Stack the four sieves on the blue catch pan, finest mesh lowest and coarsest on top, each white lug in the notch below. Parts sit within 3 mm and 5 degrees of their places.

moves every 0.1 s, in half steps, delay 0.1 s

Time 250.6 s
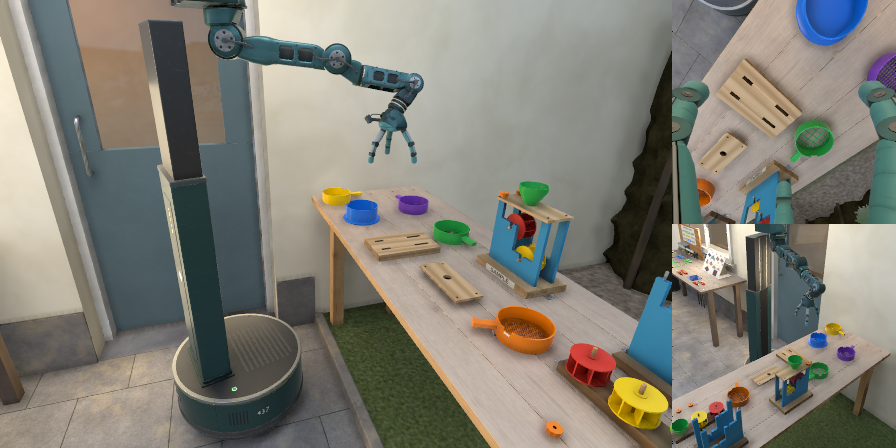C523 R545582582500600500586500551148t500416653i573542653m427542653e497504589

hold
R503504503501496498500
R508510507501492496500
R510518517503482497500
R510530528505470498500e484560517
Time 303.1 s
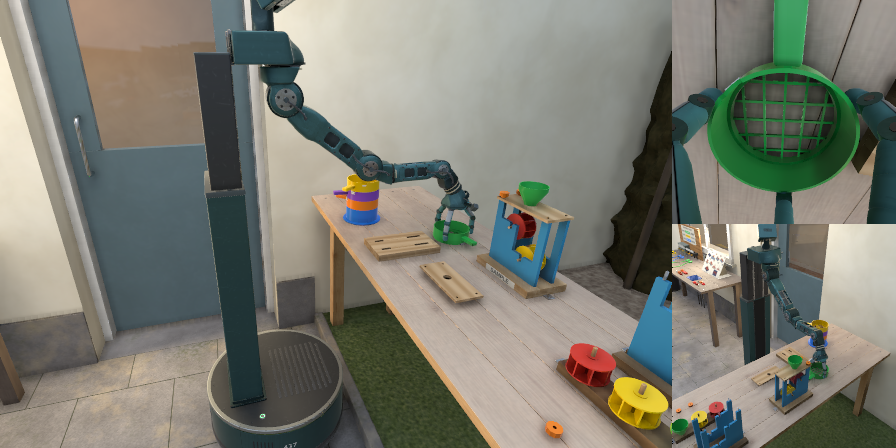C523 R605649578500600500400500503124t500429654i560535654m439535654e523585564

R499428504
R494402515499502502500
R484390528499506502500
R473392552499510502500
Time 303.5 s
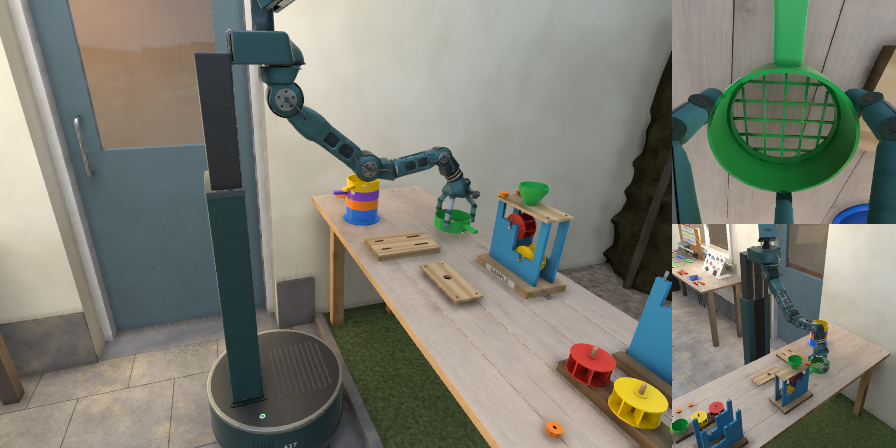C523 R605635579500600500400500503124t500430653i560535654m439535654e523585565

R462408573499514504500
R456424590498520506500
R449438600498524506500
R441450606499526504500
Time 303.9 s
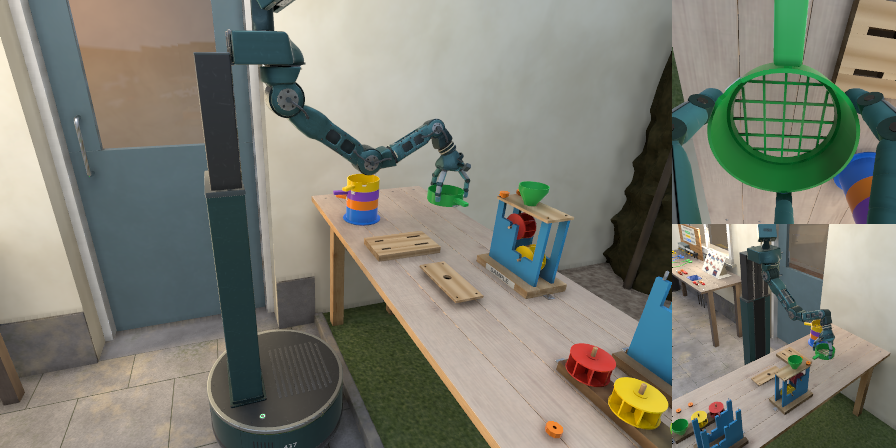C523 R598616592499600500401499513124t500430653i560535654m439535654e523582574

R439454605499528504500
R438458602499528502500
R437460598500528500500
R443466585501526498500
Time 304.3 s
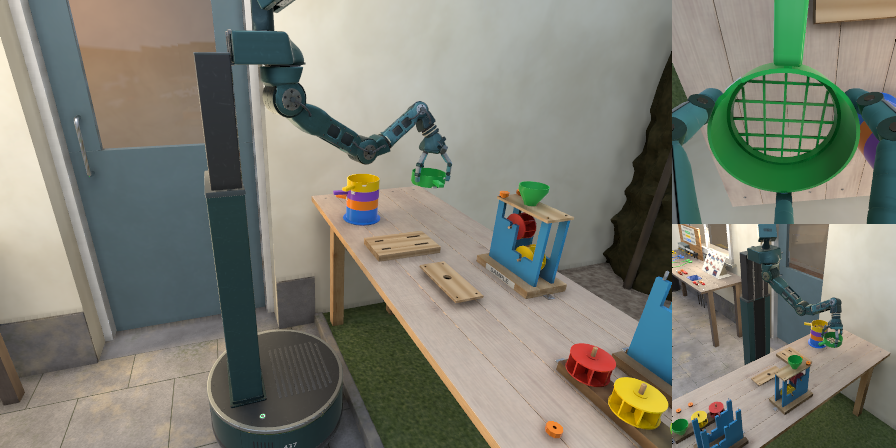C523 R585606614497600499405497533124t500430653i560535654m439535654e520576589

R452472567501522498500
R466480547501514498500
R480488529501508498500
R493494512501504498500
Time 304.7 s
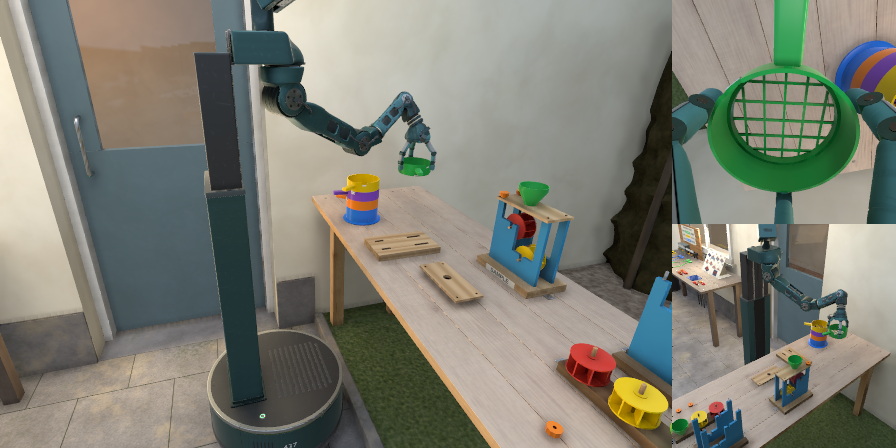C523 R575600629499600500412499547124t500430653i560535654m439535654e516572599

hold
hold
B499500500
B492500500
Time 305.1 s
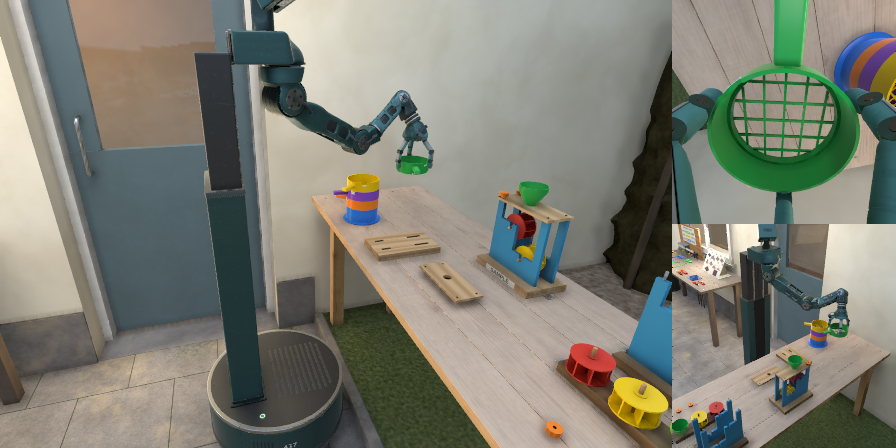C523 R574599630500600501413499549124t500430653i560535654m439535654e515572600

B478500500
B463500500
R489492496 B450500500
B442500500
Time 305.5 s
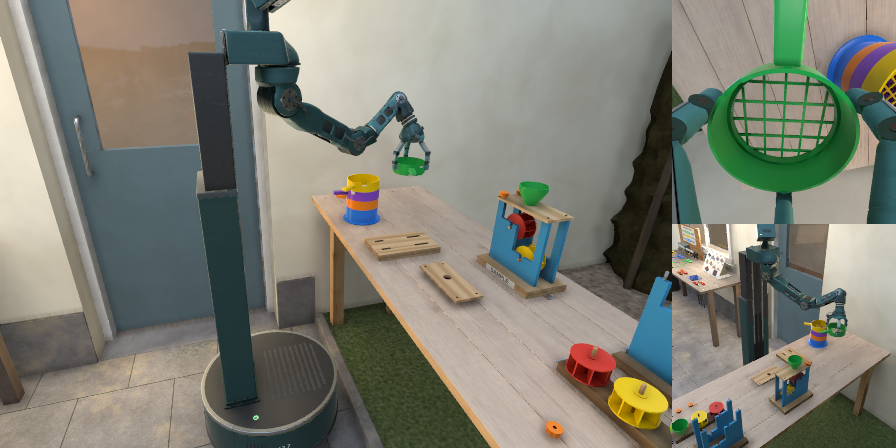C523 R568600628499600500413499549124t500430653i560535654m439535654e507572598

B439500500
B442500501
B449500501
B460500500
